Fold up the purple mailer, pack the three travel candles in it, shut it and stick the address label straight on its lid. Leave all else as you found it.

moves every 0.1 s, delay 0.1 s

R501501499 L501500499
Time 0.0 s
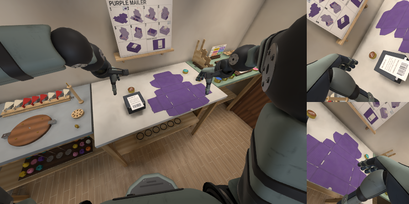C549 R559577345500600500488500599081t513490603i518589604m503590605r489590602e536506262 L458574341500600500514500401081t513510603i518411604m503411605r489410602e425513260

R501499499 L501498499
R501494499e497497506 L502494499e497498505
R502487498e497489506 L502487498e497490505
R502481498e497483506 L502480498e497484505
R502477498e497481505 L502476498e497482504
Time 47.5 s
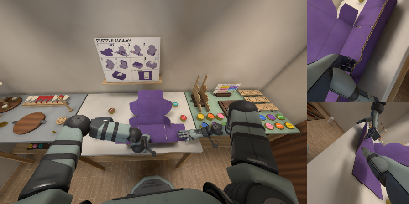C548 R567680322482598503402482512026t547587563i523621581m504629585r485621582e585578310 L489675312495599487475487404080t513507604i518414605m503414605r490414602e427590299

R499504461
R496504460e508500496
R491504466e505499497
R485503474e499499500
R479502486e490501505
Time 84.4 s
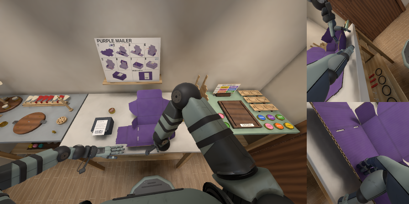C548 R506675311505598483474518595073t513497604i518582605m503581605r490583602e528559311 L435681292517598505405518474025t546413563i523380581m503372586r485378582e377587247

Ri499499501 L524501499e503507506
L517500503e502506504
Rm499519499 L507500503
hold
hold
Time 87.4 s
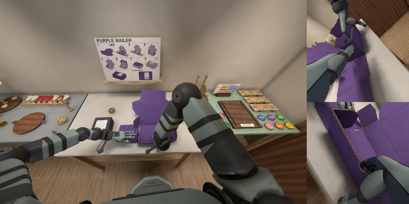C548 R506675312504599484475517595072t513497604i517585605m504578605r490583602e528559310 L452675319517598505405518474025t546413563i523380581m504370585r485377581e388590268

L519503506
Ri501489502m499512500 L515501503r500501500
L495501502m500501501
Ri502489502m499512500 L474501502
Ri501488502m499512500 L463501502
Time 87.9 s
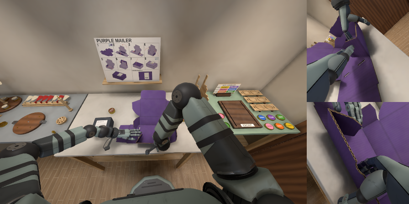C548 R506675312504599484475517595073t513497604i517584605m504580604r490583602e528559310 L457676321517598505405518474025t546413563i523380581m504370585r485379582e390592271

Rm499512500 L464498501
Ri501489501 L468490499r500500501
L473482495
Rm500510501 L480474491
L487473490e488487481
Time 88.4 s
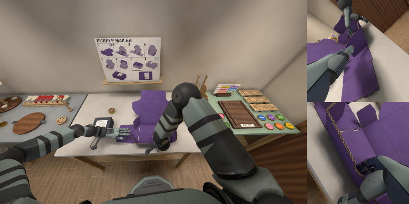C548 R506675312504599484475517595072t513497604i518579606m503583604r490583602e528559310 L438672320517598505405518474025t546413563i523380581m503371586r485378582e383585263

Ri500494501m500509501 L494483494
Ri500499500 L499495498
Ri499506499
Ri499507499m500506501
Ri499508499m500506502 Lt501500500i499500501
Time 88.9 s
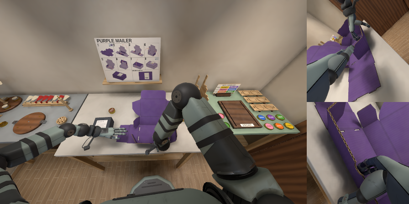C548 R506675312505599484474517595071t513497604i518575606m503584604r490583602e528559310 L436666318517598505405518474025t546413563i523380581m503371586r485378582e382583260

Ri499506499 Lt512510506i497505506m500511509r500503503
Ri500505499m500506502 Lt519532520i494516514m499546520r501525516
Ri500502500m500506502 Lt507557534i492522517m500580502r504567512
Ri500499500m500505502 Lt475574536i493522514m502576468r506581479
Lt451569522i496517509m503544461r505557456
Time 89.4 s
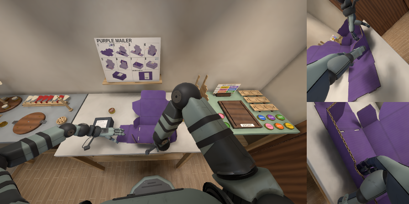C548 R506675312505599484474517595074t513497604i517583605m503583605r490583602e528559310 L436666318517598505405518474022t564441581i517394594m502419605r487409600e382583260

Ri500499500
Lt476522498
Lt490508498i500502501m500500495r500500496
Rm500505502 Lm500500496
hold
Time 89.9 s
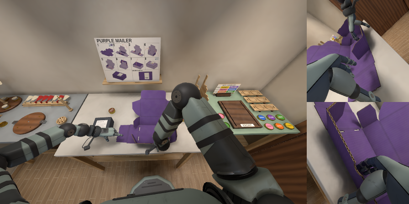C548 R506675312505599484474517595073t513497604i517582605m503583605r490583602e528559310 L436666318517598505405518474061t514510604i513411603m505463564r492466556e382583260

hold
Rm500504502 L506501507500499502500t500498501i500507502
L512502515499498503500t500495501i500511498
L515503519499497503500t500492500i500513493
L514505518499497502500t500490496i500511488
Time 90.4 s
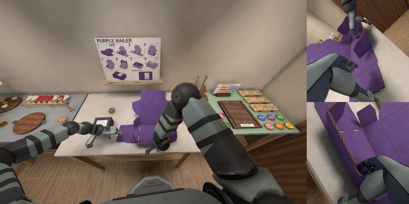C548 R506675312505599484474517595073t513497604i517582605m503583605r490583602e528559310 L439666322515599504405515472053t513508604i513421604m505463562r492466556e383584263

L508509516500497502500t499491493i500509489
L503513515500498502500i500509494
L497515511t499499495i501509498
L495514507t502501490i501503499
Rm500504502 L495512504t499499490i500503500
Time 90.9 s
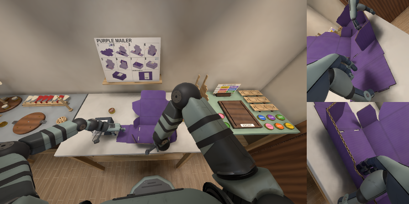C548 R506675312505599484474517595073t513497604i517582605m503582605r490583602e527559310 L440672329512599504406512468031t513494601i513437592m505463562r492466556e388587270

L497510502t500495492i500502500
L498508502t500492495
L499507502t501490497
L500506502t500496499i501506498m500500499r500500499
Rm500503501 L500506501t500501500i500501500m500501500r500500499
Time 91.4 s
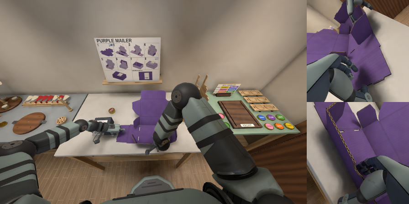C548 R506675312505599484474517595073t513497604i517582605m503582605r490583602e527559310 L438677331512599504406512468020t513484591i514440591m505463562r492466556e390589272

L501505501t500499500i500499500m500500501r500501500
L501505502i500499501m500500501r500500501
L500505502t501493498i501507497m500500498r500500499
L500505501t501498500i500499500m500500499r500499500
Rm499503502 L500505501
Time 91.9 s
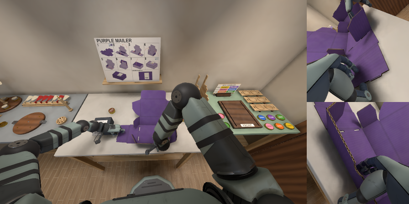C548 R506675312505599484474517595073t513497604i517582605m503582604r490583602e527559310 L438680331512599504406512468015t514481590i515444590m505464562r492466555e391591273

L500505501m500500501r500500501
Rm500502503
Rm500502503
Lt499502501
hold
Rm500502502 L501502500
R502509496 L502502500
R502510496 L503502500t499502502
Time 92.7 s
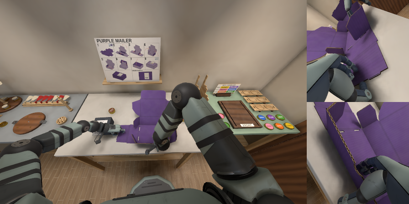C548 R506675312505599484474517595073t513497604i517582605m503582605r490583602e527559310 L437681332511599505406512468017t514481590i514439591m505464562r492466556e392592274

Rm500502502 L505502500t498502502
L507502500
L508502500
L508502500
L507500500
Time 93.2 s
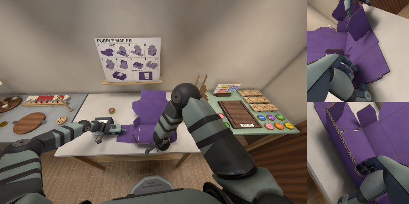C548 R506675312505599485474516595073t513497604i517582605m503581605r490583602e528559310 L439681332511599505406512468020t513484591i514439591m505464562r492466556e392591275

L507497500t501498501
L507492500e498500498
R503509494 L507488499t502496499
Rm501504502 L509484499t502494498
L511482499t503493497
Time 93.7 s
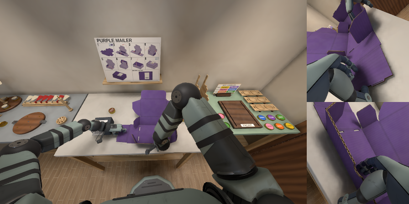C548 R506675312505599485474516595072t513497604i517582605m503581605r490583602e528559310 L441677332511599504406512468023t512487593i514439591m505464562r492466556e391590273

Rm501505502 L515480499t504492496
Rm501505503 L519480499t504491496
L523482499t504490496
L526486498t504489496
L525491498500504498500t504490497
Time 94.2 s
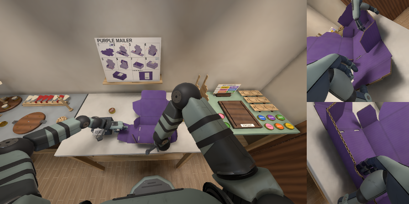C548 R507675312505599485475516595073t513497604i517582605m503582605r490583602e528559310 L446669332511599505406512468021t512485590i514439591m505464562r492466556e391586273

L524497498500507498500
L521502498500510497500
L518503497501512496500t501498500
L511503497500508497500t501499501
Rm500505501 L505501498500503498500t501500502
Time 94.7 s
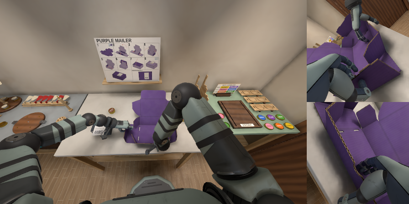C548 R506675312505599485474516595073t513497604i517582605m504581606r490583602e527559310 L455667331516599504403516481014t515478588i514439591m505463563r492466556e394586278

Lt501500502
Lt500501502
Rm500505502 L502500500
Lt500501501
Lt499501501
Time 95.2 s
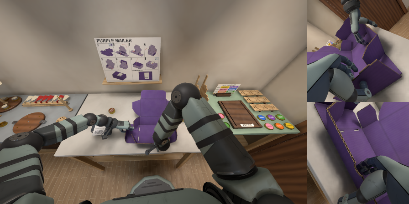C548 R506675312505599485474516595073t513497604i517582605m503582605r490583602e527559310 L456667331518598503403518484016t515480590i514439591m505464562r492466556e394586278

Lt499499500i500502500
L501500501i500505500
Lt499499499
L501500502i501505500
L502500502i501505500
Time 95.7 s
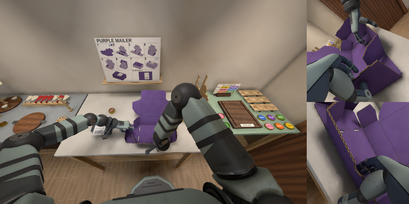C548 R506675312505599485474516595073t513497604i517582605m503582605r490583602e527559310 L457667331518598503403518484015t514481591i514443591m505464562r492466556e394586278

L502500502i501505500
Li500505500
Li500505500
L501500501i500505500
Li501505500
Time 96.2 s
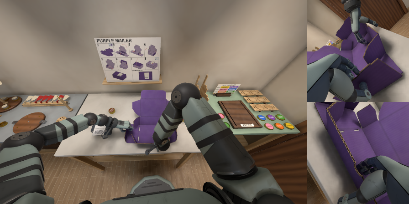C548 R506675312505599485474516595073t513497604i517582605m503582605r490583602e527559310 L457667331518598503403518483012t514481590i515450592m505464562r492466556e394586279

Li501505500
Li500501500
Lt500496499i500502498m500500499r500500499
Rm501505503 Lt501492498i501504496m500500498r500500497
L502499500500501501500t501489496i502508494m500500497
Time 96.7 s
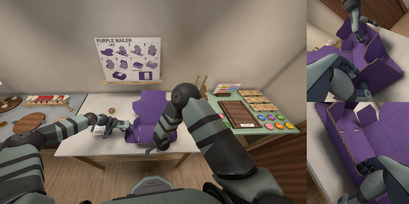C548 R506675312505599485474516595073t513497604i517582605m503582605r490583602e527559310 L457667331518598503403518483007t514480590i516456591m505464562r492466555e395586279

L507490500500503503500t501490496r500500498e503494505
L513481500499506506500i501504498m500500497r500500498e507488510
L519477501499505510500i500501500r500500498e511483514
Rm501506502 L522478500498503512500m500500497r500500498
L525481500498501514500t500492494r500500498
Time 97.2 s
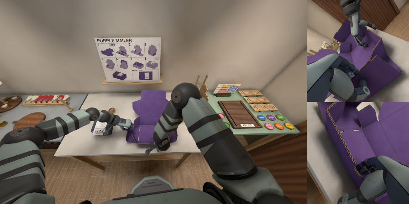C548 R506675312505599485475516595073t513497604i517582605m503581606r490583602e528559310 L461660332507600502401507490003t515476592i517461587m505461560r492466551e399579284

L526485500498501515500m500500498r500500498
Rm501506501 L528489500499500515500t500488494i502511494m500500498r500500498
L529492500499500514500t500490496m500500498r500499498
L530495499499500514500i503512492m500500498
L530499499499500514500m500500498r500499499
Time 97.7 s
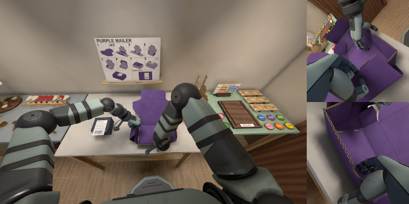C548 R506675312505599485475516595073t513497604i517582605m504582605r490583602e527559310 L471654331484599499402484491000t515473590i517460590m505461557r492466549e409572293

Rm500505502 L530503499499500513500t501489495m500500498r500499499e544497518
L530506499499500512500e544500516
Rt500501500 L530509499499500511500e546504513
L527510499498500511500t501490496i503512490m500501498e545503511
L518508500e530503506
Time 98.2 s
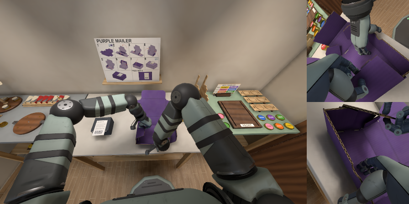C548 R506675312505599485474516595073t513497604i517582605m503582605r490583602e527559310 L486656331460592497409460491001t514474591i516459591m505461555r492464547e436570302

L506502500500500501500
L486494501501500493500i504513488
Rm500505502 L469489501501500486500
Rt499500500 L459491502501500482500
L458496502501500481500
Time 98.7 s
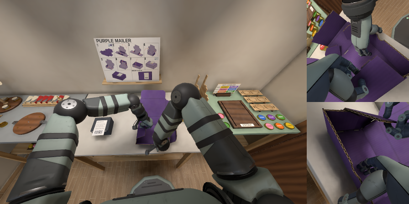C548 R505675312505599485474516595072t513497604i517582605m504582605r490583602e526559310 L483654331464593498407464491000t514474590i516460591m505462553r492464547e427569301

L459499502501500481500
L462500502501500483500t501490497i503512489e452515471
L476500501501500489500
Rm500504502 L491500501
Rm501504502
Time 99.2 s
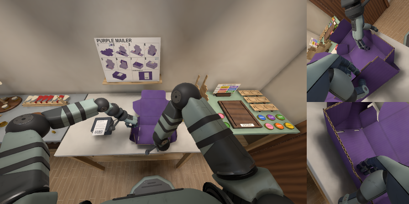C548 R506675312505599485474516595073t512497604i517582605m503582605r490583602e527559310 L466653331492600500401492490000t515474591i517462589m505462553r492464547e403574288

Rt501500500
hold
hold
L500501500t500492498i502509492
Lt500497499i501503497
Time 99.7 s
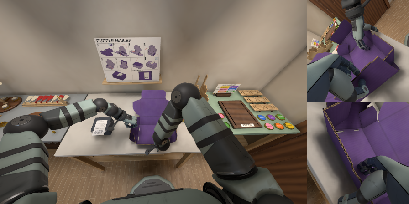C548 R506675312505599485474516595073t513497604i517582605m503582605r490583602e527559310 L465652331493600500401493490000t515474591i517462589m505462553r492464547e402574287

Lt500501500i500499500
Rt500500501
Lt500501500i500499501
Lt500502500i500499501
Rt500501500 Lt500504500i499497501
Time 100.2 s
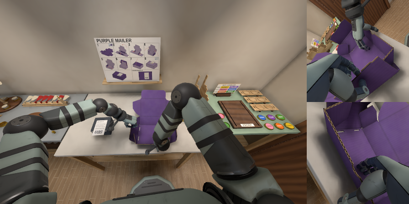C548 R506675312505599485474516595074t513496605i517582605m503582605r490583602e527559310 L465653331493600500401493490002t514476591i517461590m505462553r492464547e402574287

Rt500503500i500497500m500500501r500498500 Lt500507501i499492501m500501503r500501502
Rt500508501i500494501m500497501r500494500 Lt499507500i498485501m500500505r500501504
Rt500512502i500492501m500496501r500494500 Lt499507500i498484501m500502505r500502505
Rt500507501i500495501m500497501 Lt499508499i498485500m500501506r500501505
Rt500503500m500497501r500497500 Lt499509501i498487500r500500504
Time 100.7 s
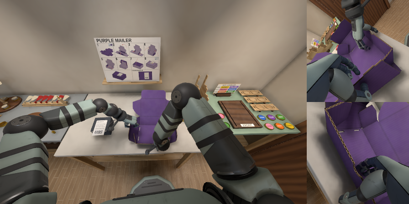C548 R506675312505599484474516595064t513504606i517579605m503581604r490577602e527559310 L465653331493600500401493490019t514485591i515445591m505463558r492466552e402574287

Rt500498499i500497500 Li499492500r500500503
Rt500496499m500498501 Lm500500502
Rr500498500 Lt500500499
Rt500497500i501501501m500501501r500507500 Lt500498499
Rt500497500 L501497500t500497499
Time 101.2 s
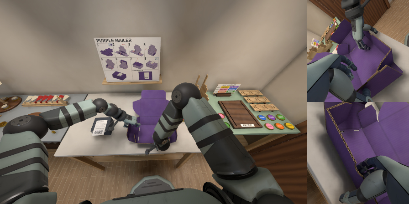C548 R506675312504599484474516595065t513502605i517579605m503580604r490575602e528559310 L465653331493600500401493490031t513493592i513435591m505464562r492466555e402574287

L500485500t500498499
Rt500497499i501502500 L499475500
Rm501500501 L499479500
L500492500t500499500
L501499500499500500500t500498500
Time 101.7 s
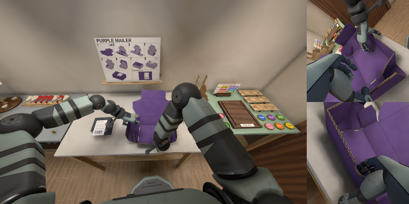C548 R506675312504599484474516595071t512498604i517581606m503582604r490582602e527559310 L465645331493600501401493490028t513490591i513435591m505464563r492466555e401570286

Ri501502499 Lt500497500
Rm500499502
hold
Ri501503500
hold
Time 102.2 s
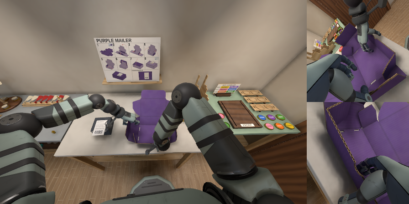C548 R506675312505599484474516595072t512497604i518581605m503582604r490582602e527559310 L465645331493600500401493490025t513487591i513435591m505464563r492466555e401570286

hold
Rm500499503 L501501500
hold
Ri501504499
hold
Li500499502
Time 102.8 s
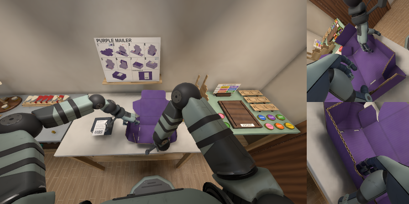C548 R506675312505599485474516595072t512497604i518583605m503581605r490582602e527559310 L465645331493600500401493490025t513487591i513435591m505464563r492466555e401570286

Ri499498500 Lt501503506i500494508m499499509r500501504
Ri499497501m501501503 Lt501511512i501485513m498488529r499498522
Lt500519512i503482510m498469539r498476543
Lt501518507i504487505m499451531r497452541
Rm500502502 Lt500512501m500463514r499451523
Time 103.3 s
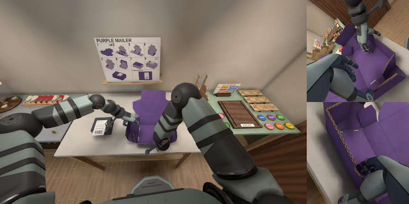C548 R506675312505599485474516595072t512497604i518582605m504581605r490582602e527559310 L465645331493600500401493490059t514502604i515416605m503445599r490457591e401570286

Lt499506499i502496500m500478502r500470505
Lm500489499r500485498
Rm500503503 Lr500492498
L500500503498497498500
L497500508495491495500m500499500
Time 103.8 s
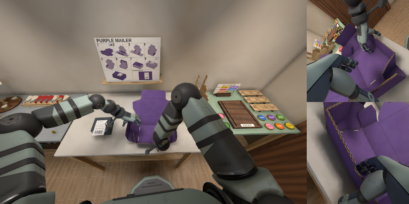C548 R506675312505599485474516595072t512497604i517582605m503581605r490582602e527559310 L465645331493600500401493490081t513510603i518412605m503411605r489413602e401570286

L494501511492486493500r500499500
L493501513492485492500
Rm501503502 L494501513492484492500
Rm501504502 L494501513491484492500
L495501512491484492500
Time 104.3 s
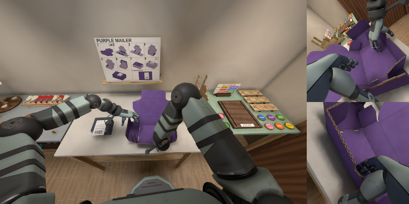C548 R506675312505599485474516595072t512497604i517582606m503581605r490582602e527559310 L462646336506599488405502469081t513511603i518412605m503410605r489410602e399574284

L494501513492484492500
L494502512492485492500
Rm500504502 L493501512492485492500
L494501512491484493500
L494502512491484493500
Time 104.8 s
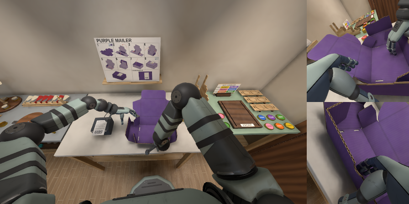C548 R506675312505599485475516595072t512497604i517582606m504581605r490582602e527559310 L459646342526594478418509443081t513511603i518412605m503410605r489410602e397579283

L494502512492484492500
Rm500505502 L493502512492484492500e498515496
L493501512492485492500e499515496
L494502511491485492500
L495502511492484492500
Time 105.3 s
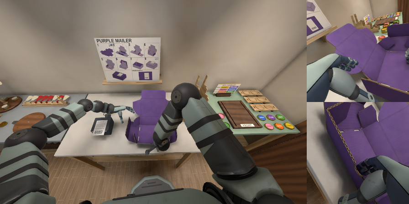C548 R506675312505599485474516595072t512497604i517582606m503581605r490582602e527559310 L456647348546585474439508421081t513511603i518412605m503410605r489410602e396585281

L494502512492484492500
L494502512492485492500
L494504512491485492500
L497514511492486494500
L502529511495490496500
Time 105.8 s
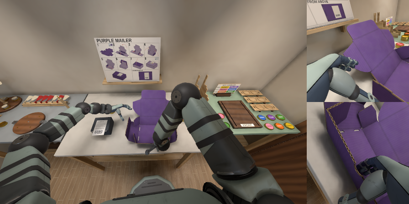C548 R506675312505599485474516595072t512497604i517582606m503582605r490582602e527559310 L453648354564573477464502407081t513511603i518412605m503410605r489410602e396591279

Rm501505502 L506543511497494497500
L508551510
L511543507498497500500
L516521503495493500500
L518504501493489500500
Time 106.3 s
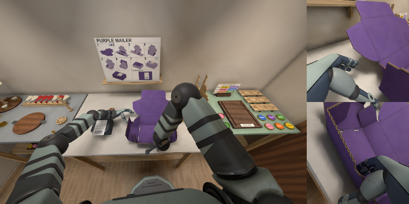C548 R506675312505599485474516595072t512497604i517582606m504581605r490582602e527559310 L456668359570568480476497403081t513511603i518412605m503410605r489410602e407603283

Rm500506501 L518498499493487500500e496507492
L518499498495486500500
L517499498498484500500
L513498498500486500500
L507499498500492500500
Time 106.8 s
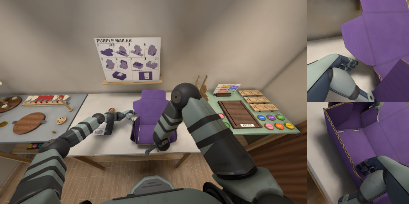C548 R506675312505599484474516595072t512497604i517582605m503582605r490582602e527559310 L465668359574567493501488401081t512511603i518412605m503410605r489410602e404607278

Lt502499500
Rm501504502
hold
Lt502499501
Ri501499499
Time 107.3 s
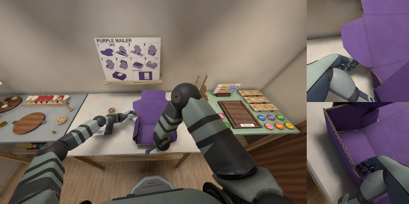C548 R506675312505599484475516595072t512497604i517582605m503582605r490582602e527559310 L466668359574567496505488401081t512511603i518412605m503410605r489410602e403607278

hold
Ri501500500m500504503
Rt500501500i500497500m500500502r500499500
R502509496i499493500m500494501r500496500 L502498496505501499500
R502509497i499490500m500491500r500492500 L502496491511502498500
R502509497i500489500m500488501r500490500 L502495487514502496500t502499500
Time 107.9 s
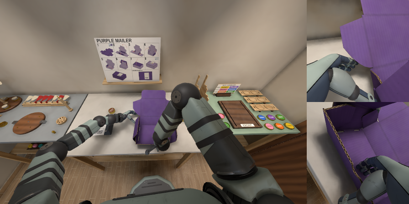C548 R506675312505599484474516595068t513497604i518577605m503580604r490579602e527559310 L466668358575566498503493400081t513510603i518412605m503410605r489410602e401608275

R502509496i500488500m500487501r500489500 L502494487514503495500
R502509496496500499500i500486500m500487501r500489500 L504494488513505495500
R502509496i500487501m500488501r500489500 L506494489512506495500t502502499
R502509497497500499500t500504501i500495501m500497501r500497500 L506495489511505494500
R502509498t501519501i500497500m500501500 L505496489509504494500i501498499
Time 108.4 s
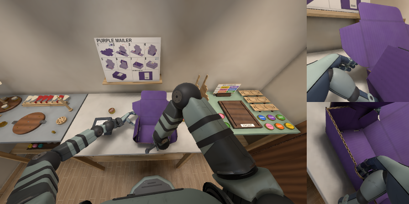C548 R506676313505599484475517595055t512497604i518564605m503564605r490564603e528559310 L467665353580560506497514401081t513509603i517412605m503410605r489410602e398611269

R501508498498500500500t501521501i499500500m500502500 L504497488507503495500t502501500
R501508499499500500500t501510501i500504501m500504501 L503497488506502496500t502500500
R501508501t500498500i500507501m500505501 L503498487505500496500t502499500i502497499e498509487
R501509501500500499500 L502498488504500495500t502498500i502496499
R501509502501500500500e500512502 L502499492503500497500t501498500
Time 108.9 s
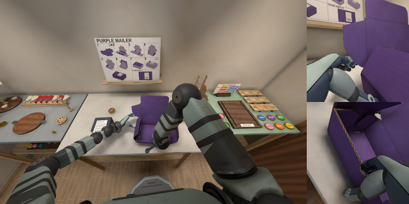C548 R505677314504599484474516595038t512509605i517557604m503561603r490564602e528560311 L468663347585551511495528404081t514509603i517412605m503410605r489410602e397616262

R501509502501500500500e505512504 Lt501498500
R501509503501500500500e508513505
R501509504501500500500e506513504
R501509504502500501500e504512503
R501508503502500501500 Li502500500
